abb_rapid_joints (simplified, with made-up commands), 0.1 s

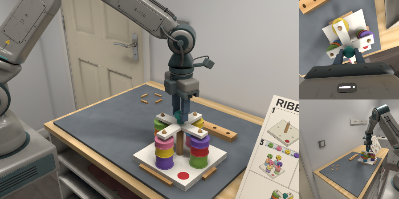R joints 18 35 -31 96 21 56 -39, 464 -344 176, -1 0 -100, -30 -95 0, 34. Torso joints 575. Base. Camera -144 -839 597, 63 65 -43, 71 -71 -3
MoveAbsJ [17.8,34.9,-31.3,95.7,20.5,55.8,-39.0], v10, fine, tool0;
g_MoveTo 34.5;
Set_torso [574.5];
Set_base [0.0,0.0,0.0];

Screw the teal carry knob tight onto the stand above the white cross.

MoveAbsJ [13.1,36.4,-38.1,96.1,25.1,56.1,-14.4], v300, fine, tool0;
g_MoveTo 24.7;
